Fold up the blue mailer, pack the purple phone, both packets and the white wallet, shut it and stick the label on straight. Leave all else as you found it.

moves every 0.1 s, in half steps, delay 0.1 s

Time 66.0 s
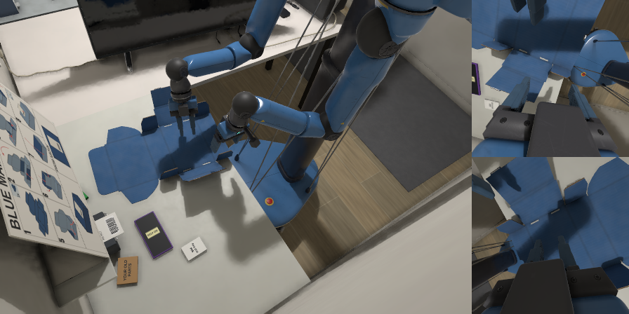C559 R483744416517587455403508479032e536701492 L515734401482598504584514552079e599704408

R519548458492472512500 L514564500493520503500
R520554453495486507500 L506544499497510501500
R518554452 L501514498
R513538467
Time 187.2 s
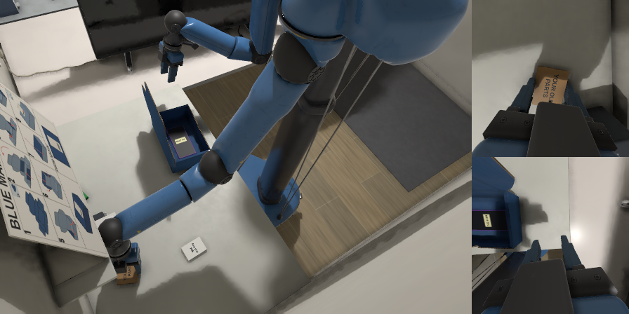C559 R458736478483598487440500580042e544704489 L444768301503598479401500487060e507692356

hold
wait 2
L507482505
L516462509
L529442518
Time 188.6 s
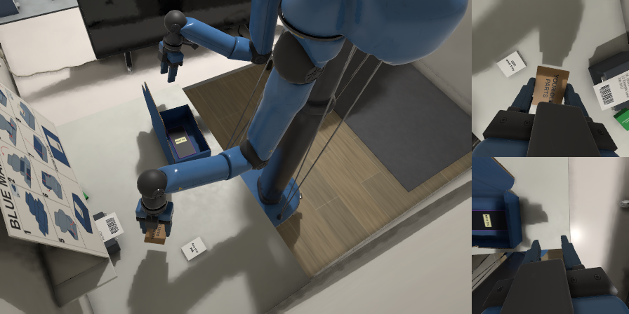C559 R458736478483598487440500580042e544704489 L465745327498598479400500509059e536704376

L566486606500534500500
L566486606501534498500
L566486606501536498500
L564486605503536499500
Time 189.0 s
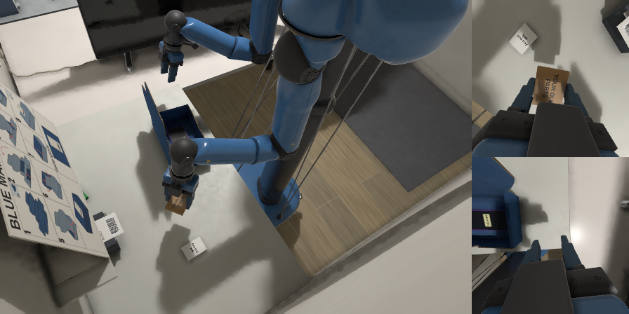C559 R458736478483598487440500580042e544704489 L482741353492598480408500538059e558703386

L561486605503536499500
L551490606500536500500
L537496605500536500500
L511504604503536499500
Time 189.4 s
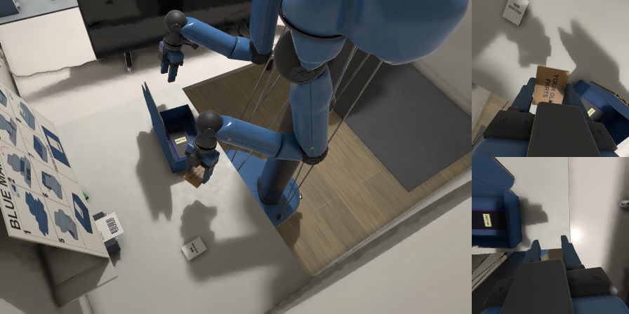C559 R458736478483598487440500580042e544704489 L493738373487598482419500559059e578698380

L487514603503536499500
L462522605503536499500
L443528604503536499500
L436530599501534498500
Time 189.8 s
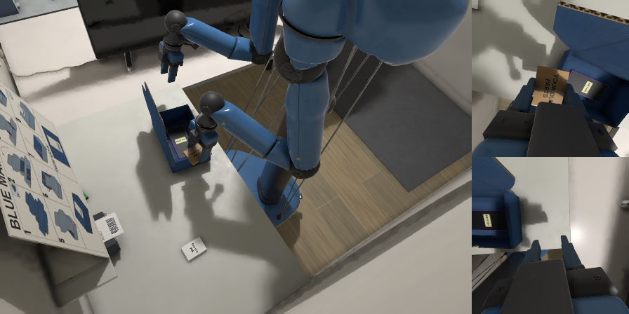C559 R458736478483598488440500580042e544704489 L491740395483598486438500579059e571700368

L440528590501530498500
L461518560502520501500
L481508528502510501500
L494502508
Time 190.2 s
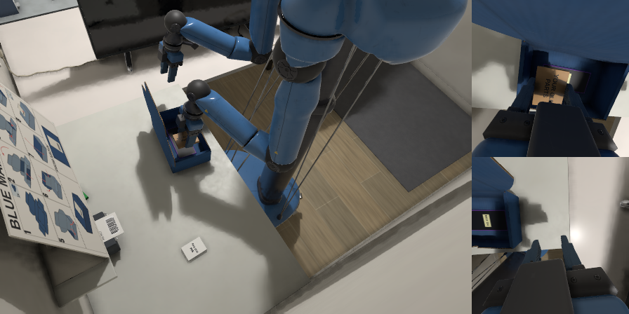C559 R458736478483598487440500580042e544704489 L479746414481598490456500590059e556704374

hold
hold
hold
L499532502
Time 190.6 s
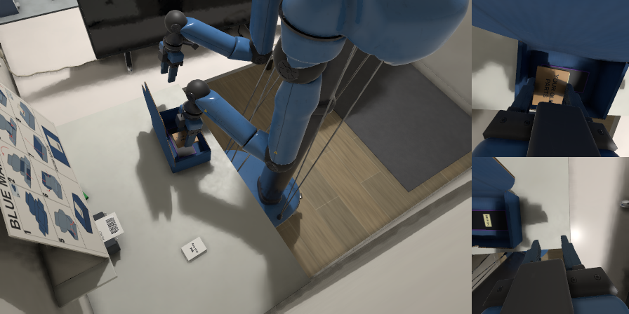C559 R458736478483598487440500580042e544704489 L479746414481598491457500590059e555704375

L500564500
L501570498
L500562500
L500546500
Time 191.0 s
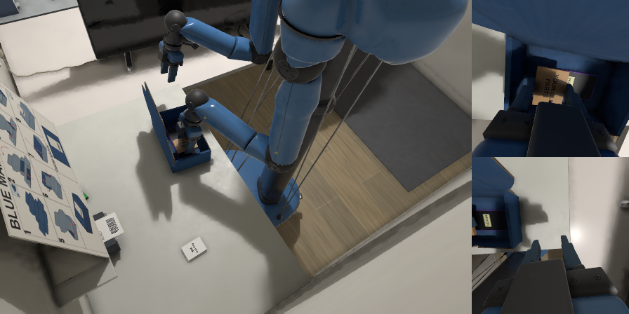C559 R458736478483598487440500580042e544704489 L479759414481598491457500590059e556704374

L500530500500500500510
L500514500500500500509
hold
hold
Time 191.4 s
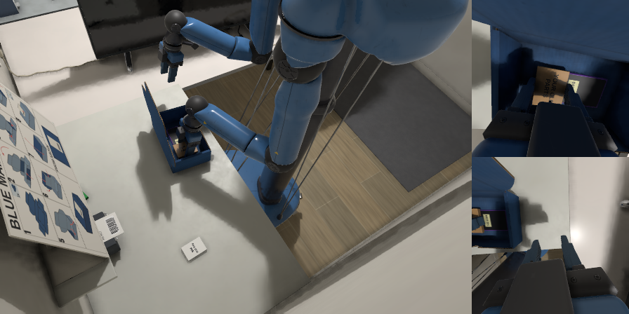C559 R458736478483598487440500580042e544704489 L479765414481598491457500590059e556704374

hold
hold
hold
hold
L500458500
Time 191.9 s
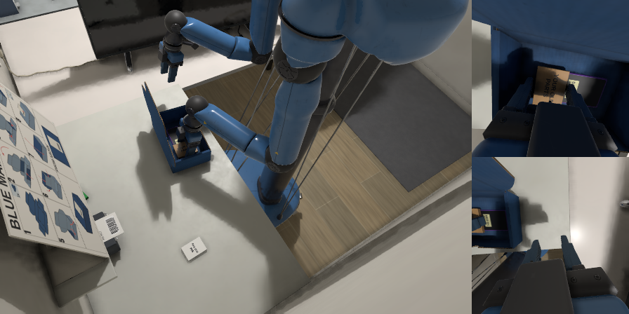C559 R458736478483598487440500580042e544704489 L479765414481598491457500590068e556704374

L502416497
L509412484501496498500
L519430465501492498505
L534458433502486497500
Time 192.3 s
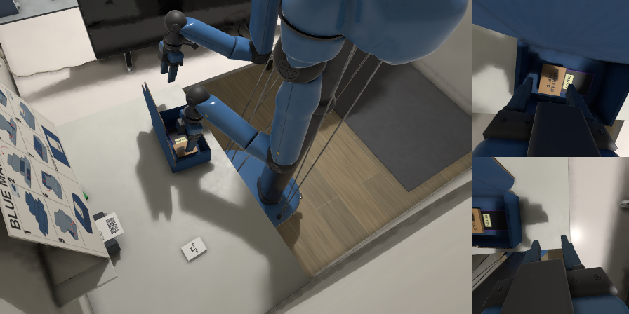C559 R458736478483598487440500580042e544704489 L480749412482598492456499590068e556703374

L547482406505480493509
L556494393503478492500
L556494393503476492510
L549494398505474493500
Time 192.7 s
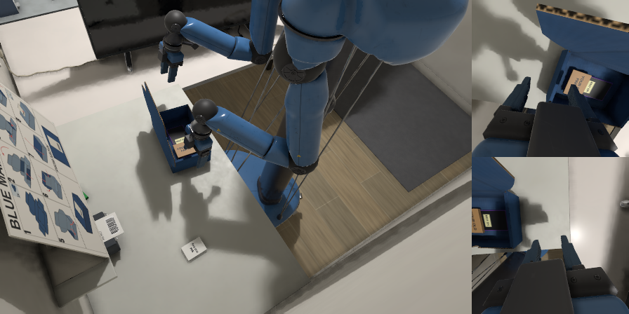C559 R458736478483598487440500580042e544704489 L490745392487599492443499582080e571700372

L539494401505472493500
L518492410506468492500
L494490421507462493503
L463490431511454495500
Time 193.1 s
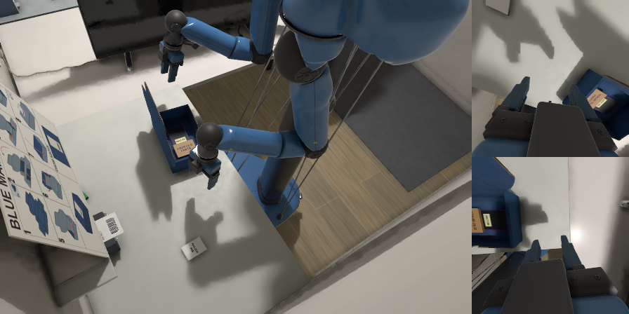C559 R458736478483598487440500580042e544704489 L497744374493600496429498570080e579698385

L438488438513448499500
L416486445511444505500
L405484451512442511500
L406482464515442510500
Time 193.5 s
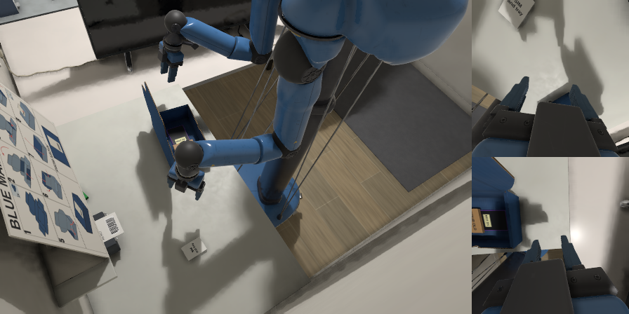C559 R458736478483598487440500580042e544704489 L481741359492600503406491532083e560703387

L410482475520444506500
L417482487525446505500
L423480498530446506500
L433480512533446501500
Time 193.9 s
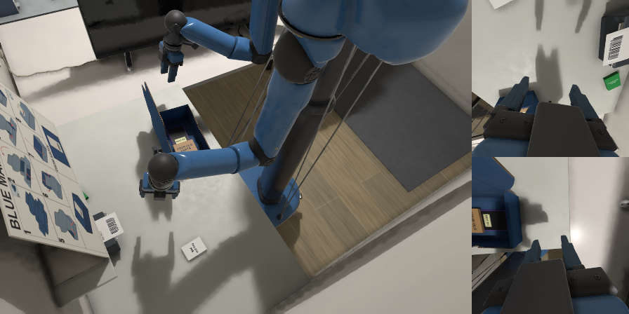C559 R458736478483598487440500580042e544704489 L462737354484597515402485488083e541704380

L439480521537448499500
L444478529536448501500
L446478533534446504500
L447478534530446509500
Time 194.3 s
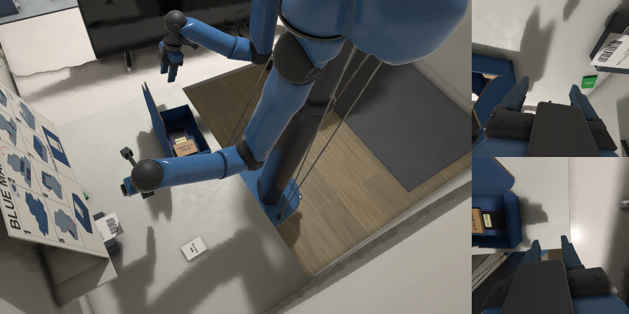C559 R458736478483598487440500580042e544704489 L448732359474591532415494447083e532703375

L450478531525452513500
L469486520516470509500
L488494506507486505500
hold
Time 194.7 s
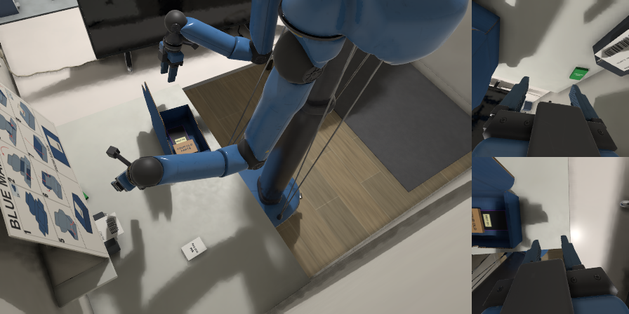C559 R458736478483598487440500580042e544704489 L440729365458583536435500424083e533703376

L500500500
hold
hold
R500504500 L500504500
R500516500e500518500 L500516500e500518500
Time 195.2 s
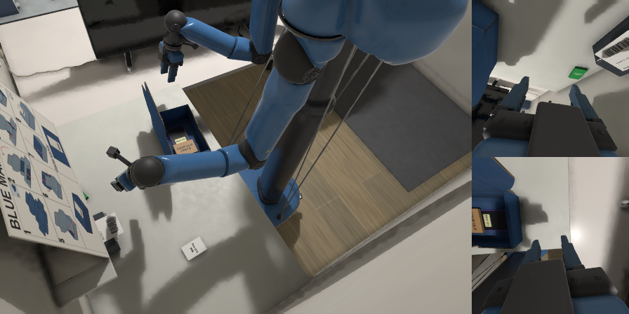C559 R458736478483598487440500580042e544704489 L439729365457583536435500424083e534703376

R500534500e500536500 L500534500e500536500
R500546500e502544501 L500546500e502544501
R500550500e504542501 L500550500e503542502
R500548500e503540499 L502548501e502542501
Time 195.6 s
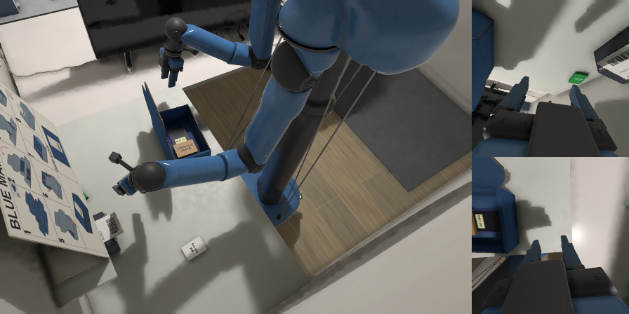C559 R458743478483598487440500580042e544710489 L439735365457583536435500424083e534710376

R502540501e500540500 L502542501e500540500
R502532501e498540499 L500534500e498540499
R500522500e496536499 L500522500e497536498
L500506500
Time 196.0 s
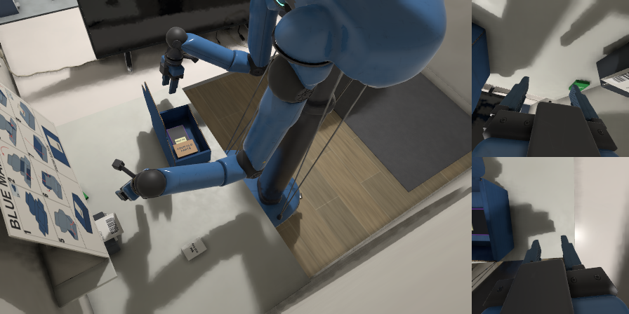C559 R458753478483598487440500580042e544719489 L439746365457583536435500424083e534719376

hold
hold
hold
hold
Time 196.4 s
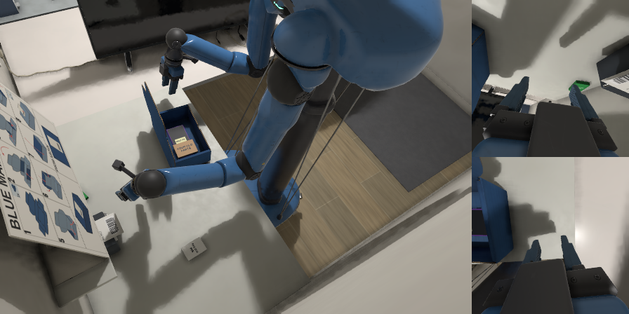C559 R458753478483598487440500580042e544721489 L439746365457583536435500424083e534721376

L452500513
L406502527
L389502531
L389502531
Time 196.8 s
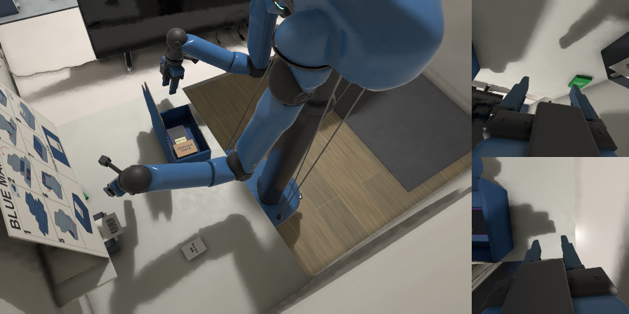C559 R458753478483598487440500580042e544721489 L427746369458583536435500424083e526719374

L395500530
L409498527
L441496518
L473498508
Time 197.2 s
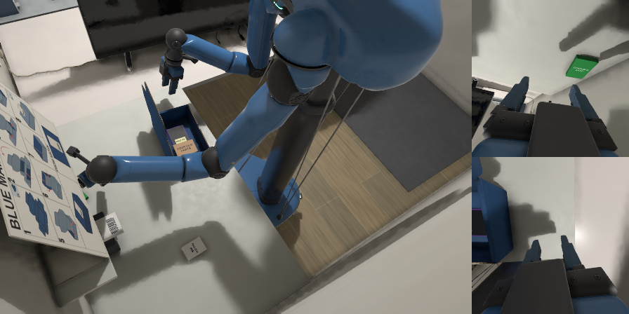C559 R458754478483598487440500580042e544721489 L405747375458583536435500424083e508713372

hold
hold
hold
hold
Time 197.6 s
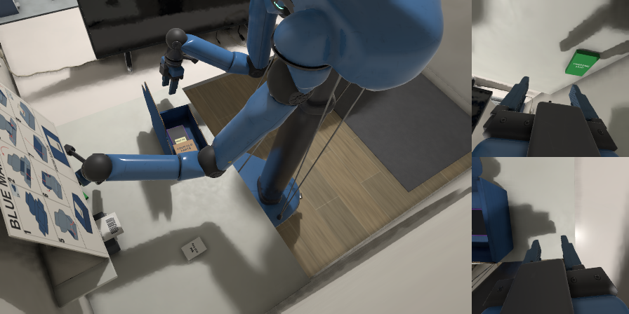C559 R458754478483598487440500580042e544721489 L403747375458583536435500424083e505712372

L488532489
L474564477
L466566472
L458552469
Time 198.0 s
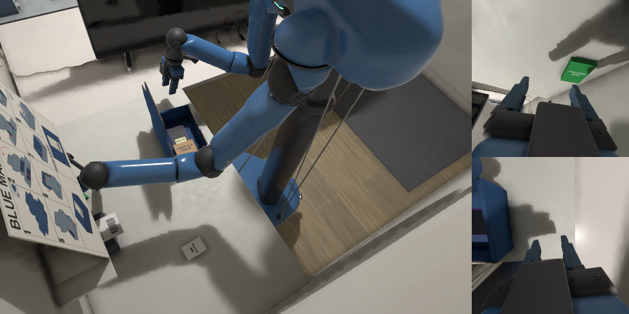C559 R458754478483598487440500580042e544721489 L400755372458583536435500424083e503711371

L446532463
L438518460
L459522474
L487532491
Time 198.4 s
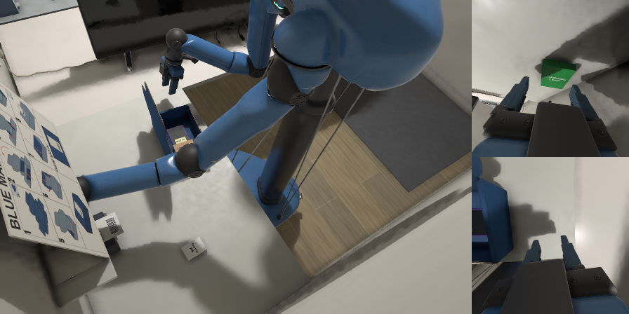C559 R458754478483598487440500580042e544721489 L388762365458583537435500424083e490701366

L500524500
hold
hold
L500500500500500500462
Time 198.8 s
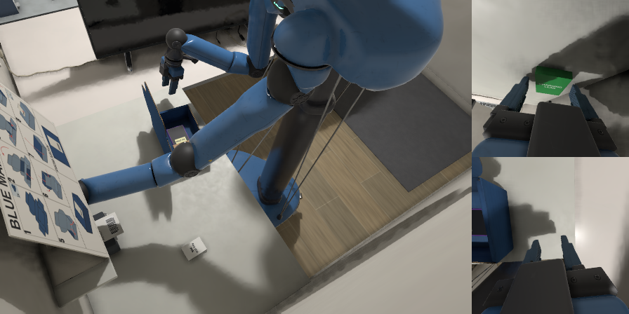C559 R458754478483598487440500580042e544721489 L387766364457583536435500424083e487698365

L500500500
hold
hold
hold
hold
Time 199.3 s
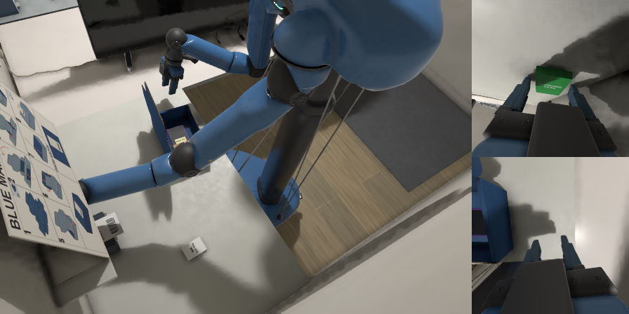C559 R458754478483598487440500580042e544721489 L387767364457583536435500424069e487698365

hold
hold
hold
L500500500500500500491
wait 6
L503482502
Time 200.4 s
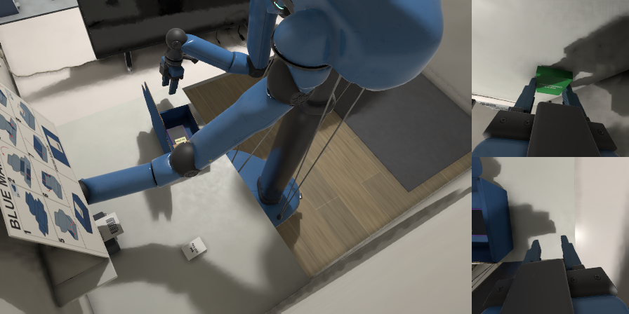C559 R458754478483598487440500580042e544721489 L387767364457583536435500424053e487698364

L510466507
L537470523
L565476540
L566456538
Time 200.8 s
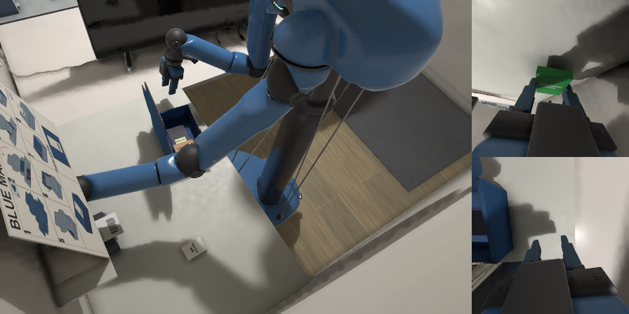C559 R458754478483598487440500580042e544721489 L391762366458583536435500424053e493703367

L555432526
L558438504500504500500
L571458481501510498500
L587482458503516499500
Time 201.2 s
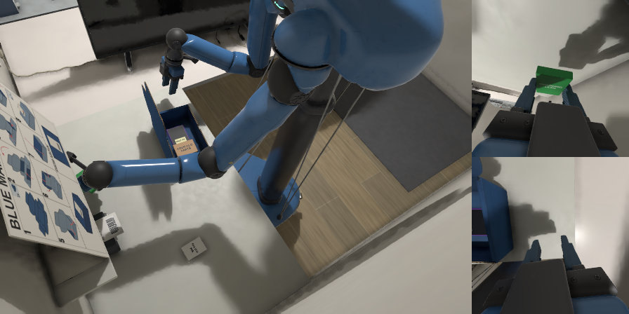C559 R458754478483598487440500580042e544721489 L405750372457583536435499424053e506712371

L598500442503518499500
L605508436500518500500
L605508436500520500500
L601508438500520500500
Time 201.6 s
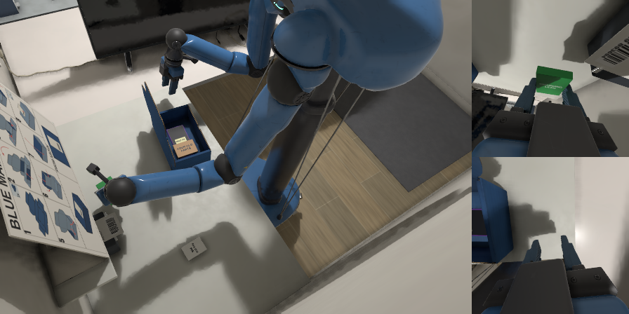C559 R458754478483598487440500580042e544721489 L426748360462583541426500433053e519717369

L589508445499516497500
L559506463499510497500
L527504482500506500500
L509502494
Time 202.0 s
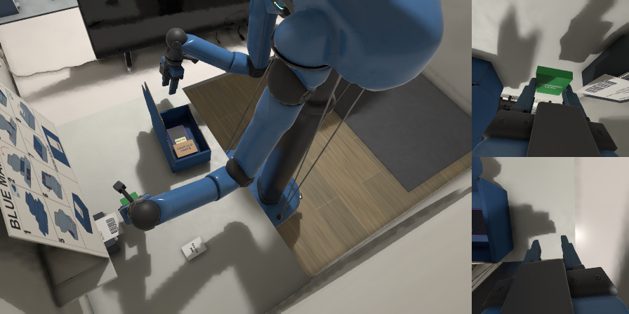C559 R458754478483598487440500580042e544721489 L444750349467583545419500441053e527719368

hold
hold
hold
hold
R500496500 L500496500
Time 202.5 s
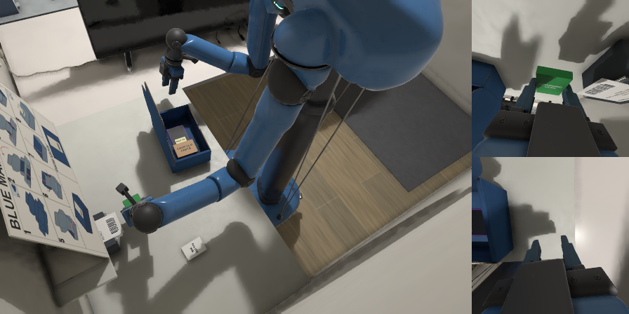C559 R458754478483598487440500580042e544721489 L445750348468583546418500442053e527719368

R500484500e500484500 L500484500e500484500
R500468500e502466501 L500468500e500466500
R502456501e500458500 L500454500e498456499
R503448499e497458501 L502446501e498458499
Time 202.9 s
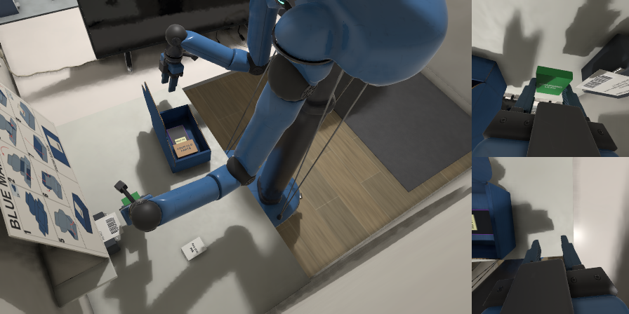C559 R458749478483598487440500580042e544718489 L445745348467583546418500442053e527715368

R500450500e497460501 L502450501e498458499
R500456500e498460499 L500456500e498460499
R500460500e500460500 L500460500e498460499
R500460500e500460500 L500460500e500460500
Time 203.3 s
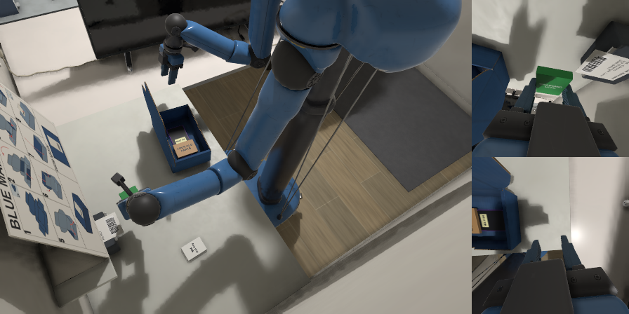C559 R458738478483598487440500580042e543709489 L445734348467583546418500442053e527706368

R500460500e500460500 L502462501e500460500
R500468500e503460499 L502468501e502460501
R500482500e504468501 L500482500e502468501
hold
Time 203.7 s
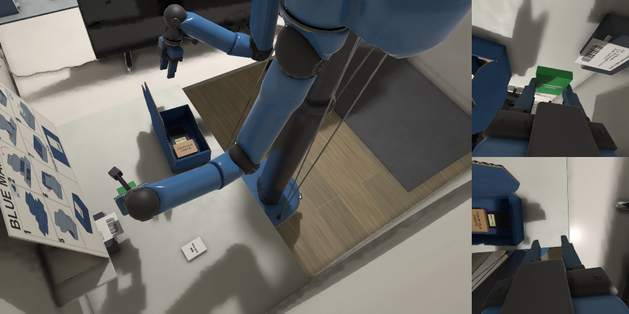C559 R458730478483598487440500580042e543700489 L445727348467583546418500442053e527697368

hold
hold
hold
hold
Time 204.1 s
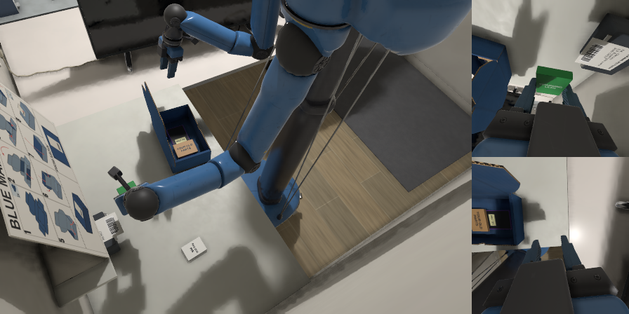C559 R458730478483598487440500580042e544698489 L445727348468583546418500442053e527696368

B497498501
B491493505
B482486509
L507494505 B473479513
B467474516
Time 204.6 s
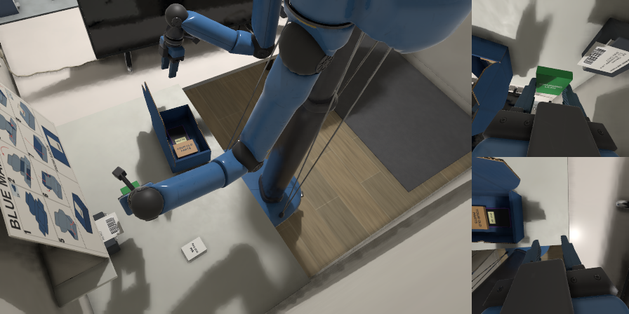C559 R460731479484598488439500579042e547698492 L449728349467583546419500441053e531696371

B463471518
B461470518
B461470518
B465473517
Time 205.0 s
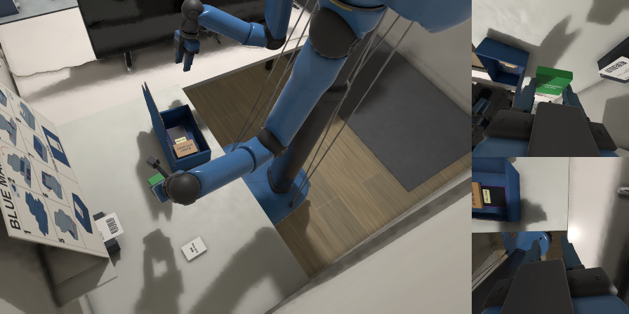C559 R474730489484598486435500576042e558698506 L469726359464583543422500437053e550696384

B470477515
B477482512
B485488508
hold
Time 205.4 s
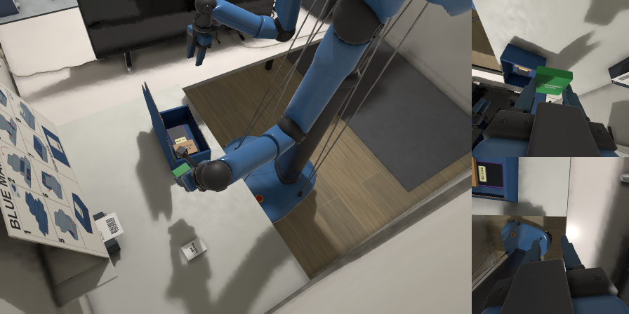C559 R484730497484598485432500573042e567698518 L485726367462583542425499434053e564696395

hold
hold
hold
hold
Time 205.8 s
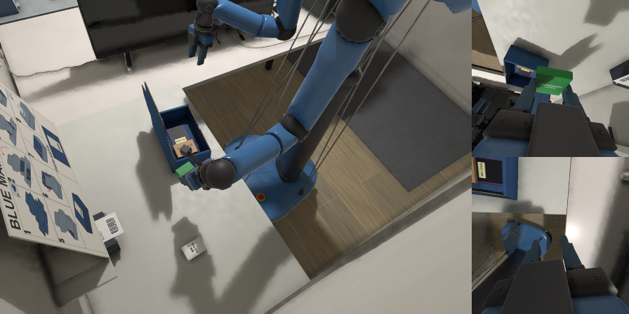C559 R484730498485598486431500573042e568698519 L486727367462583542426500433053e566696397

hold
hold
hold
hold
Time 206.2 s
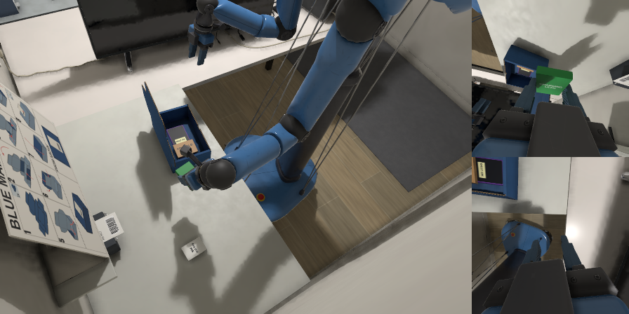C559 R484730498485598485431500573042e568698519 L487727368462583542426500433053e566696396

hold
L527500545500506500500
L552500594500510500500
L542504612500512500500
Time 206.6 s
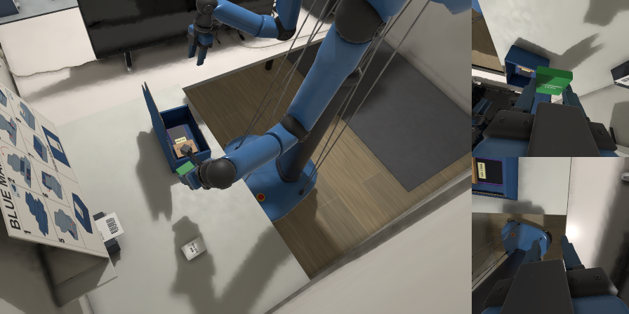C559 R484730498485598486431500573042e568698519 L489727371463583542424500434053e568696399

L517512609500514500500
L486524605501514498500
L462532600503512499500
L448536597502512501500
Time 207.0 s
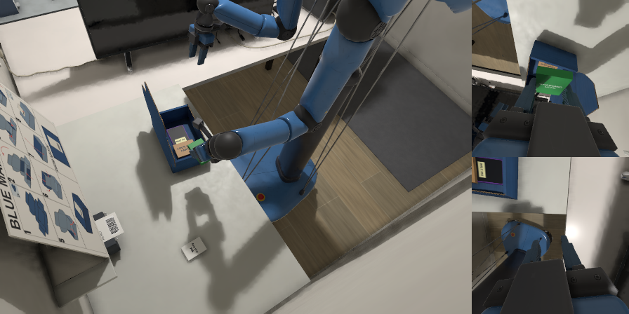C559 R485730498484598485431500573042e568698519 L493730395468583545419500442053e578698410

L442538598502514501500
L440536602502514501500
L440536602500512500500
L441534596499510502500
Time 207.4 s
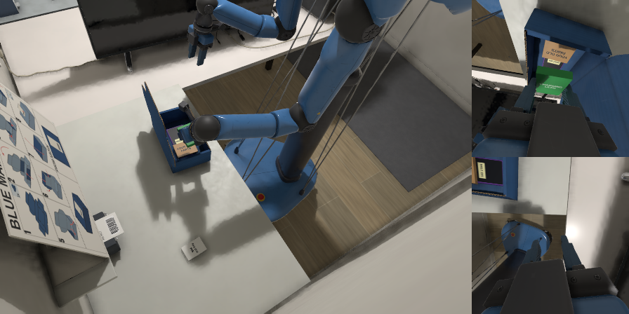C559 R484730498485598486431500573042e568698519 L481738417473583549413501451053e574698410

L448530586501510503500
L464520556502506501500
L483508525
hold
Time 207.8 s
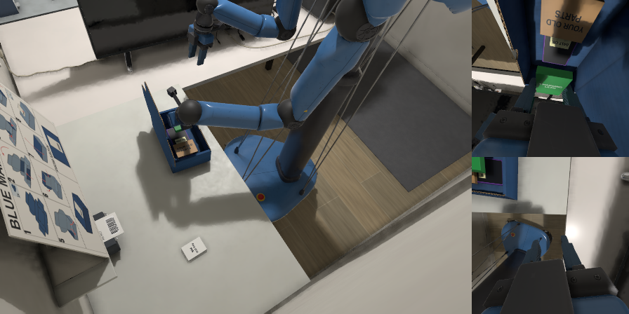C559 R484730498485598486431500573042e568698519 L471745435476583550410500457053e565697411

L500500500500502500500
L500500500
hold
L497504501
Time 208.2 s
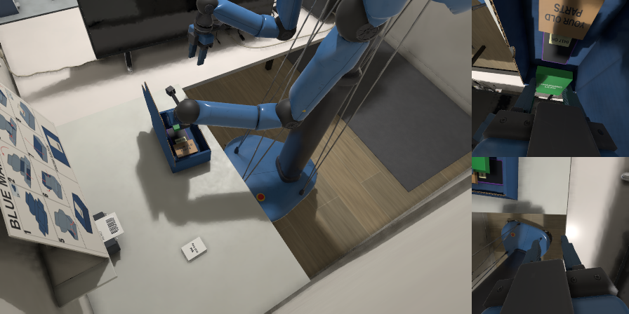C559 R484730498485598486431500573042e568698519 L470745436477583551409500458053e564697411

L498532499
L501560498
L501566498
L501558498
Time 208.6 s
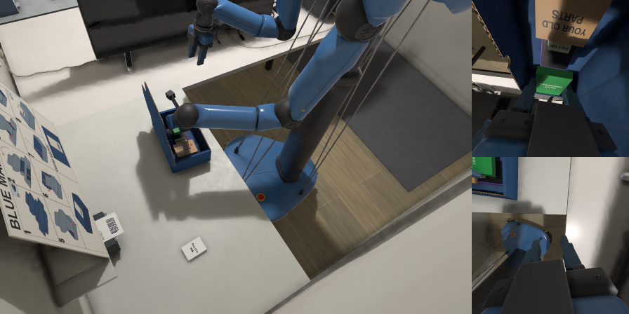C559 R484730498485598485431500573042e568698519 L470752436477583551409501458053e563696411

L501546498
L500532500499498502510
L500516500499498502509
L503504499500500500500
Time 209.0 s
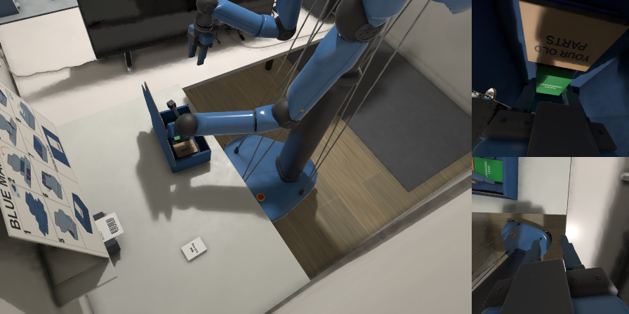C559 R484730498485598486431500573042e568698519 L470763436476583551410500457053e562696411

hold
hold
hold
hold
hold
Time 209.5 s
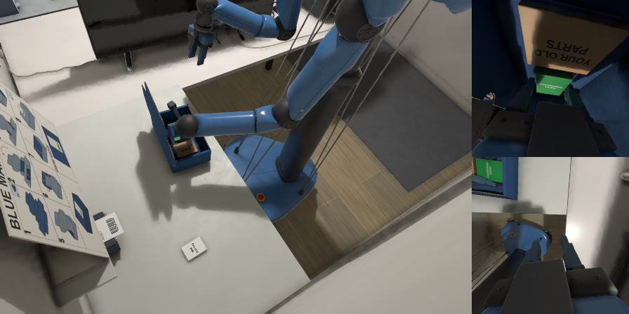C559 R484730498485598486431500573042e568698519 L470764435476583551410500457062e562696411

L500456500
L501416498
L509414487497506501500
L523432470496512499503
